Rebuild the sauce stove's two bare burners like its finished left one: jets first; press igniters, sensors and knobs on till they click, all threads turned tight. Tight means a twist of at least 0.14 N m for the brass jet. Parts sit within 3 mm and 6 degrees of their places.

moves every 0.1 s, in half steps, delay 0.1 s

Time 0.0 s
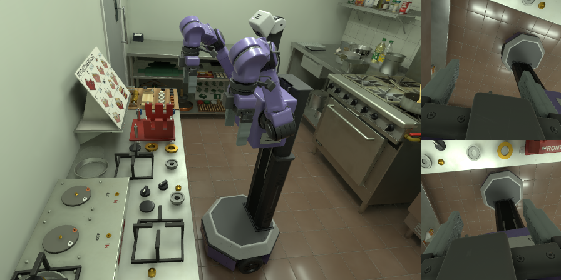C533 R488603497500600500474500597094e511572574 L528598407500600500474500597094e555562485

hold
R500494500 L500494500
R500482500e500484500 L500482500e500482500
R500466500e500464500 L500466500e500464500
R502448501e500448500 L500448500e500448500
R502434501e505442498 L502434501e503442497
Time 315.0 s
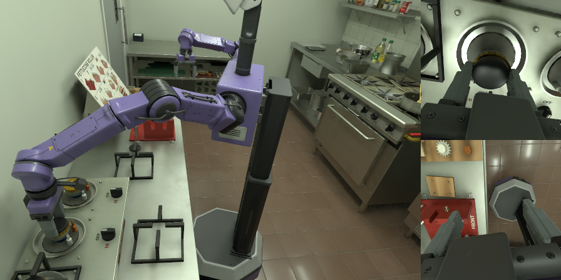C533 R475634610500600500595500533094e551597642 L406663369500600500484500599055e474576406

hold
hold
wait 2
L502478501
L502456505
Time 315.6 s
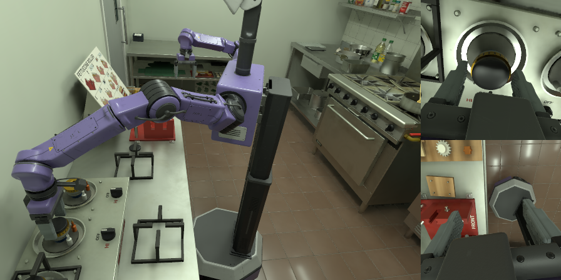C533 R475634610500600500595500533094e552597642 L406663368500600500485500599070e474576406

L506434530499504502500
L509426561499508502500
L514442597500514504500
L519464620500518504500
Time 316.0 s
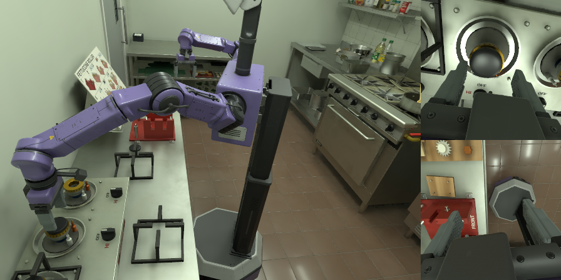C533 R475634610500600500595500533094e551597641 L406653374499600500487500599070e478566409

L522490633500522504500
L523506637500522504500
L522516639502520505500e523452541
L522520639503518503500e517462541
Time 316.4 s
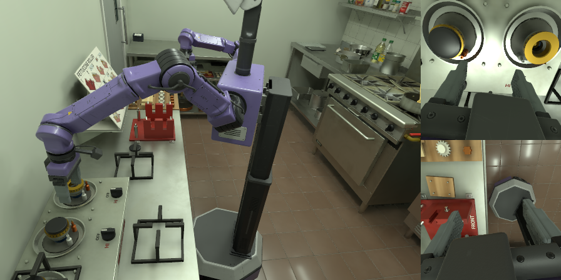C533 R476634610500600500595500533094e551597641 L409651393496600500498500600070e483557415

L522522639503518503500e512468543
L522522639501518503500e506472547
L522520639500518504500e502474550
L522520639502518505500e501478554
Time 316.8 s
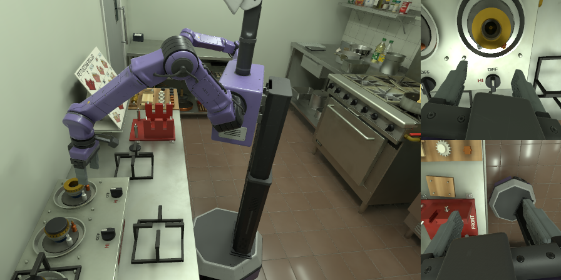C533 R476634610500600500595500533094e551597641 L413654416494600501508500600070e485551423

L522520639502518505500e498482557
L523522637503518503500
L523522637503518503500
L523522637503518503500
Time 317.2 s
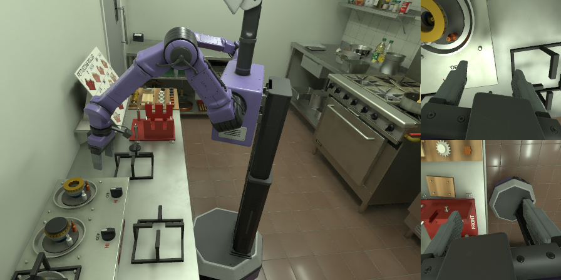C533 R476634610500600500595500533094e551597641 L417657439491600502518500598070e485547432

L522520639502518505500
L522520639502518505500
L522520639500518504500
L522522639502518505500
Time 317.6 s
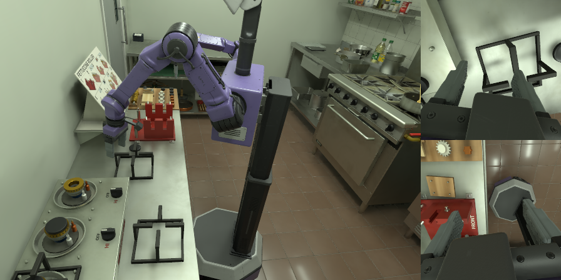C533 R475634610500600500595500533094e551597641 L421661465489599504530500595070e483546447

L523528637502518505500
L521534636502518505500
L519546629502520505500
L519562620502520505500
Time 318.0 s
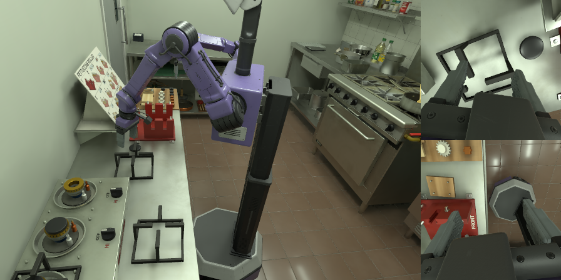C533 R475634610500600500595500533094e551597641 L425665485487599505538500592070e482548458

L516580600503518503500
L512592575503514503500
L506586545
L502570522
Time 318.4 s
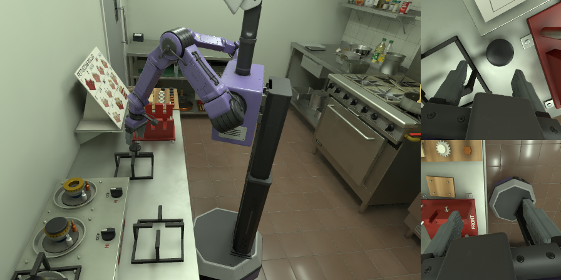C533 R476634610500600500595500533094e551597642 L428677503485599507548501588070e477556471

L500542506502502501500
hold
hold
hold
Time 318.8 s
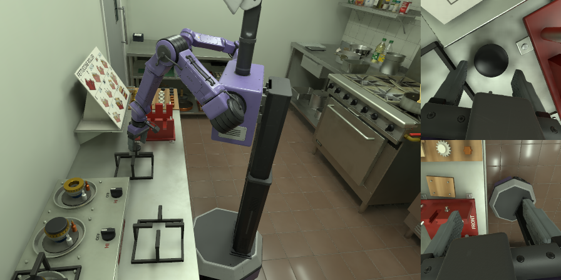C533 R475634610500600500595500533094e552597642 L428687506485599508549500587070e474562475

L496510500
L490520503
L489528502
L490526503
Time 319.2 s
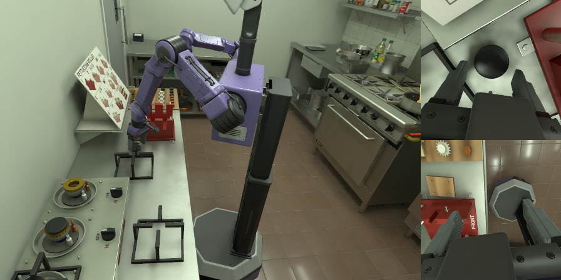C533 R476634610500600500595500533094e552597642 L428688506485599509550500587070e473563475

L495518502499500502500
hold
hold
hold
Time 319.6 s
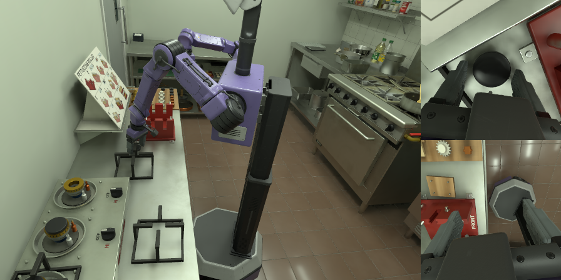C533 R475634610500600500595500533094e552597642 L426691506485598508550500587070e471566477

L501500498
L501500498500500500460
L501500498500500500460
L500500500500500500460
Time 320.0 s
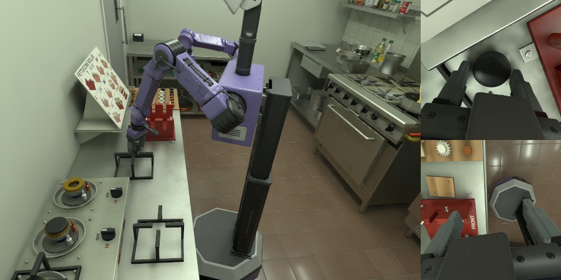C533 R475634610500600500595500533094e552597642 L427691506484598508550501587055e471566477

L500500500500500500490
L500500500500500500490
L500500500500500500490
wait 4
L500478500500502500500
L499454497500504500500
L497420492500508500500
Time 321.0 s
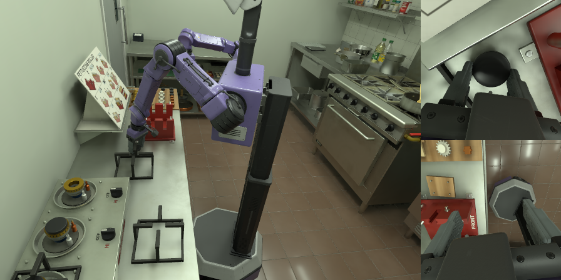C533 R475634610500600500595500533094e552597642 L427691506485598508550501587055e471565477

L497394484500510500500
L492382465500516500500
L486380446500520500500
L477398419501528498500
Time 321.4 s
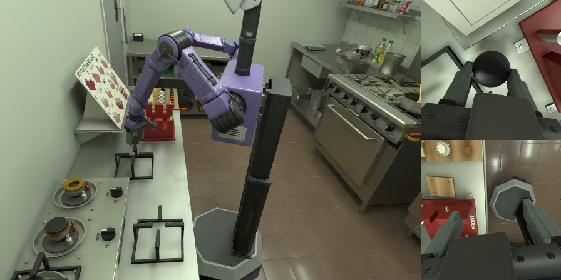C533 R475635610500600500595500533094e551597642 L426676504485598509554501584055e477555469

L472418399501532498500
L466444380500536500500
L463464371500536500500
L463478366500534500500
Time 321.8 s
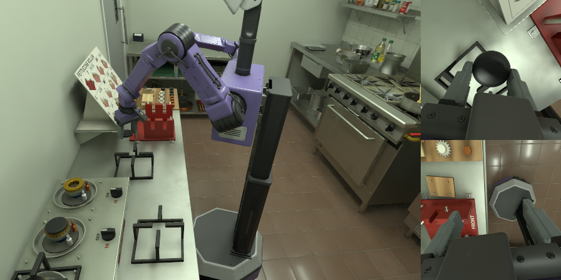C533 R475634610500600500595500533094e552597642 L421660487487598512570500572055e480549444

L463486366500532500500
L463488366500530500500e505532384
L461490365497530501500e507538391
L462490364497530501500e509542398
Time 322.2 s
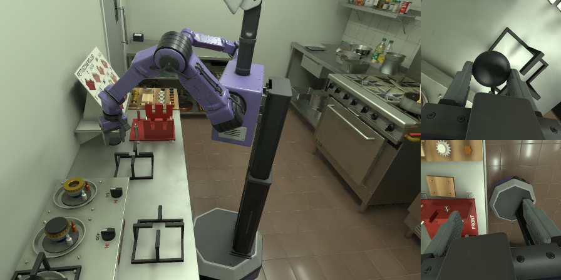C533 R475634610500600500595500533094e552597642 L414658464490598515582500557055e480554424

L464492364497532501500e511546410
L464492364500532500500
L463492366500532500500
L461492365500532500500
